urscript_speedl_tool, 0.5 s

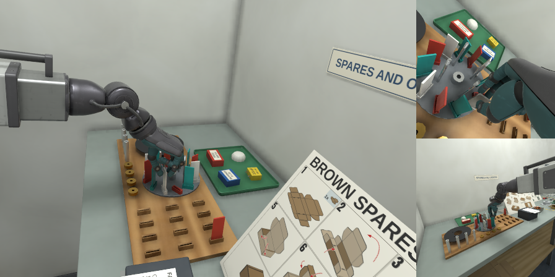R -77 402 617, -3 100 0, 94 3 35, 10, tips 14 35 122, 23 61 122, 6 59 123, -8 29 69, -17 31 61. Base. Camera 1335, 4 43 90, 100 -9 0

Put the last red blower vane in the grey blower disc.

speedl(in_tool([-0.049, 0.018, -0.053, 0.01, 0.01, 0.43]), a=5)
rq_move(228)
set_thumb([0.000, 0.000, 0.000])
set_index([0.000, -0.001, 0.000])
set_middle([0.000, 0.000, 0.000])
set_ring([-0.001, 0.001, 0.007])
set_little([-0.001, 0.003, 0.010])
set_base([0.000, 0.000, 0.000])
